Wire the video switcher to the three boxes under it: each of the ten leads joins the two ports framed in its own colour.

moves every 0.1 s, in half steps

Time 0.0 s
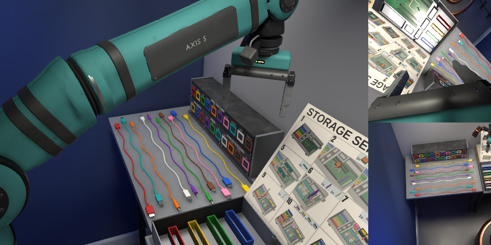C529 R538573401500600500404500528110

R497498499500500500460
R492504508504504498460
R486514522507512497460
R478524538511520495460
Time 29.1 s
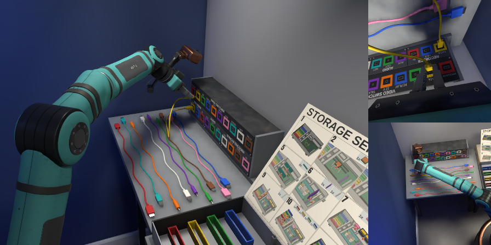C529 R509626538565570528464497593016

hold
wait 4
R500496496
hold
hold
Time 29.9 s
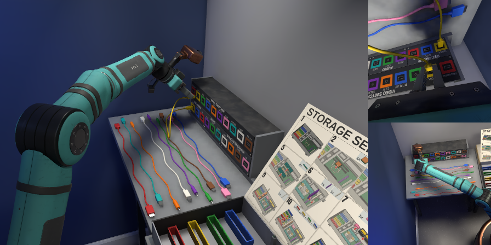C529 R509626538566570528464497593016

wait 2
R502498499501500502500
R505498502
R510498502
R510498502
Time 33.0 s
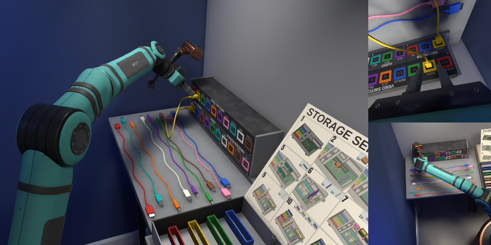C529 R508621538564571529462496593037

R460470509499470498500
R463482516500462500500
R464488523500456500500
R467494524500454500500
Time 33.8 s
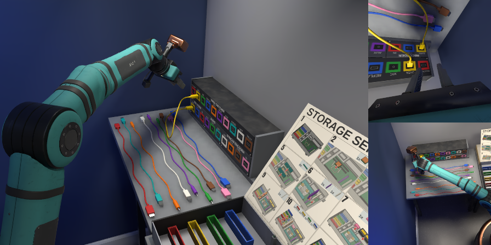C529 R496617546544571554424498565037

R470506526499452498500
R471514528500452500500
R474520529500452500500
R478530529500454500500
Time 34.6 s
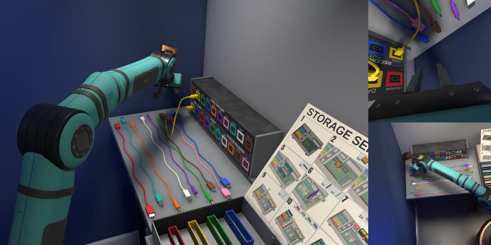C529 R489631557511571569401500516037

R512602521500478500500
R511584515501486502500
R509562509500490500500
R504536505
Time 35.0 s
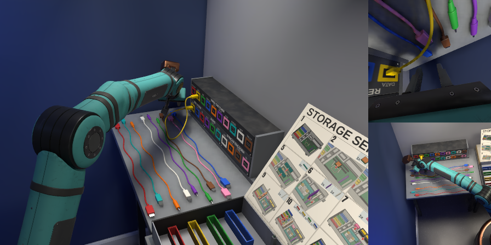C529 R491647560504571570400500506037

R503518501
hold
R499498498501500502500
hold
hold
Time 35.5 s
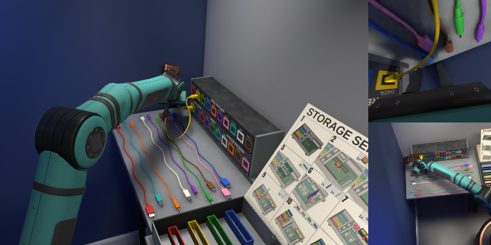C529 R491649560504571570400500505037

R500498500
R500506500
R502518499503500501500
R502528499
R502530499
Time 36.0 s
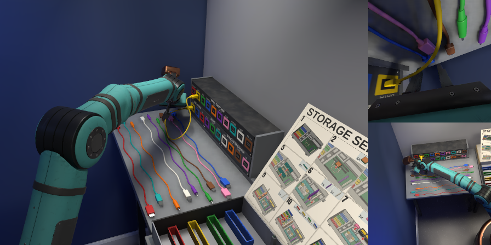C529 R492651560504571570400500505037

R499528498501500502500
R499520498
R499510498
hold
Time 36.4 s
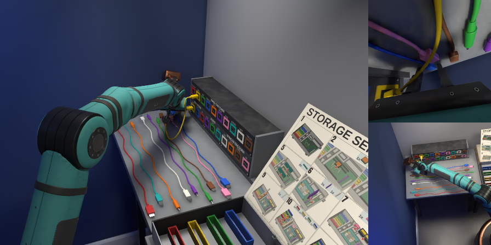C529 R492656560503571571400499505037

hold
R497500499
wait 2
R497498499500500500463
hold
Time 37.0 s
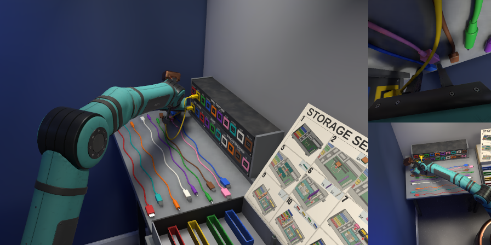C529 R492656560503571571400500505035

hold
hold
hold
hold
R497480497500504500500
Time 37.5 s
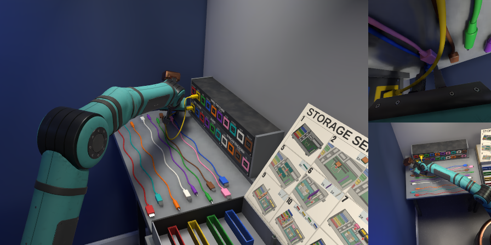C529 R492656560503571571400500505019

R494458496500506500500
R491426495502510499500
R489404494502514499500
R488386492500520500500
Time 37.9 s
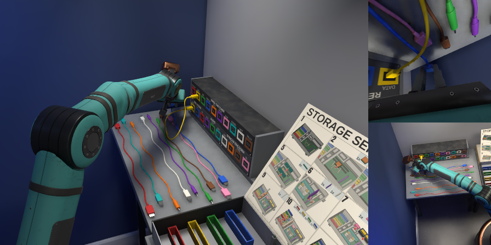C529 R490644560508570570401499512019

R486378489500524500500
R490380478500532500500
R498394466502538499500
R505418458500544500500
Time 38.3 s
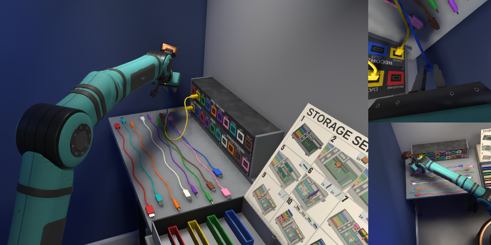C529 R489626556521571568405499531019

R508436455499546498500
R514456452499546498500
R517470449501546497500
R518478446502546499500
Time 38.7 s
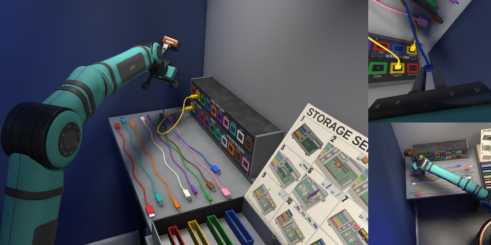C529 R492618548539570560416499555019

R518484446500546500500
R518490446500546500500
R519494445500546500500
R519498445499546498500
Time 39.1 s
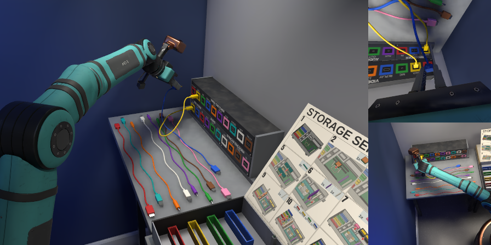C529 R495617540551570549432499573019

R519504445499546498500
R518518446499546498500
R517534449500544500500
R514562459498534501500
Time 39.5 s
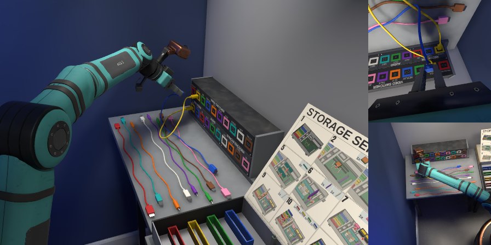C529 R498621530564570532456499590019

R512588473498524501500
R510598487
R507594501
R513576520
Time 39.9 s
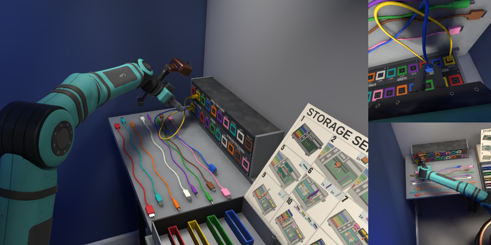C529 R500637529566570526463499593019

R523560536
R530542543
R534528542
R535512530
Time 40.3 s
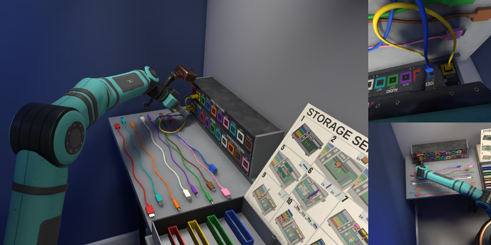C529 R505645536566571526464500593019

R534502522
R525498511
hold
hold
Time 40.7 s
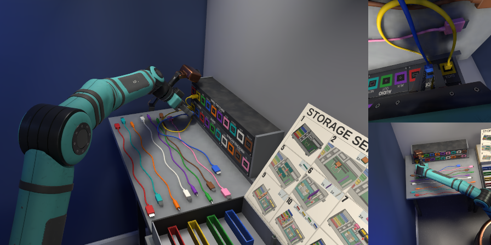C529 R509645538566571526463499593019

hold
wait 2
R504498500
R509498500498502501500
R512498501
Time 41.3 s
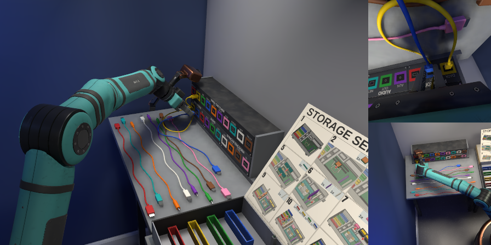C529 R510645538566571526464500593019

R512498503
R511498504
R511498504
R512498503
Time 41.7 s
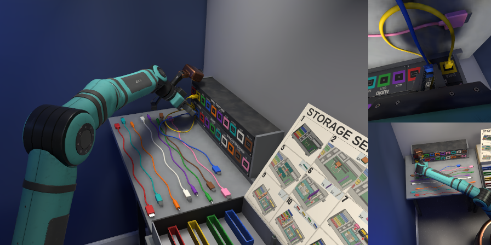C529 R511645539566571525464500593019

R515498504
R517500503
R518500505
R520500506
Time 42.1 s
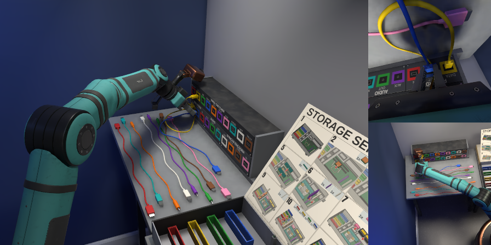C529 R512645539565572525464500593019

R524500509
R526500508
R502500499502500499500
R502500499503500497500
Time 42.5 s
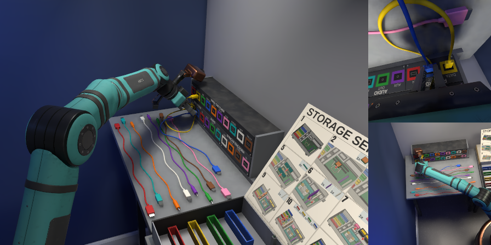C529 R512645539564572524464500593019

hold
hold
hold
hold
R505500498503500497500
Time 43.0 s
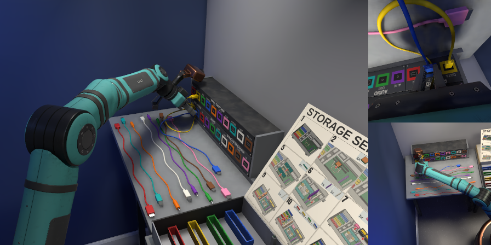C529 R512645539565572525464500593019

R503500497
R496500495
R490500493
R478498490
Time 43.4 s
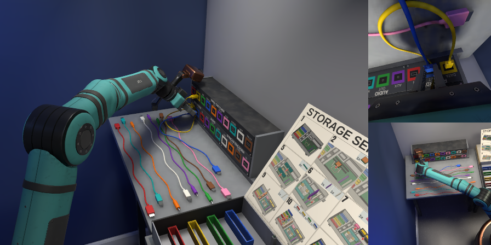C529 R512645539566570526464499593019

R463494481
R445478474
R435456472
R438428473
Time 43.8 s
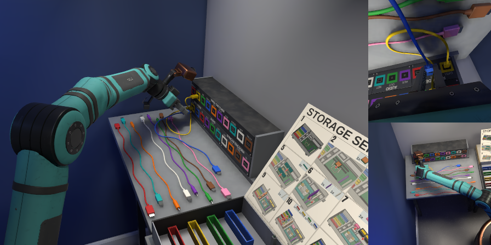C529 R503641535566570526464500593019

R448408477
R468402488
R484412498
R490436511
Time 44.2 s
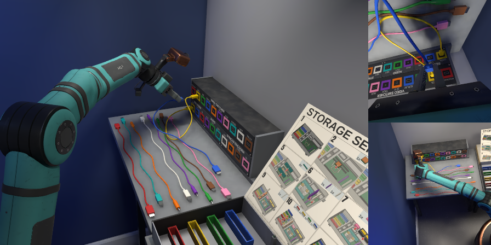C529 R497626534566571526464500593019

R490456522
R486478533500500500500
R485492535
R490500526
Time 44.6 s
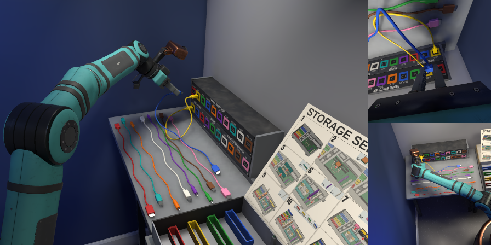C529 R495623539566571525464500593019

hold
hold
hold
hold
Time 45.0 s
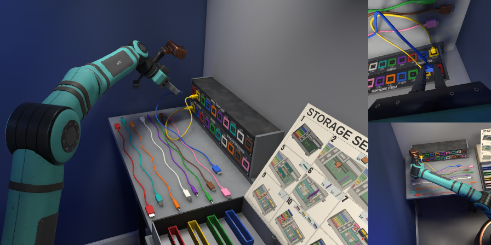C529 R495623540566571526464500593019

hold
hold
R501516497
R503536497
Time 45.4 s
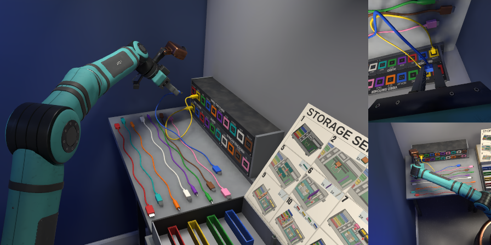C529 R495623540566571526464500593019

R505564496
R510580493
R522584490
R536578486
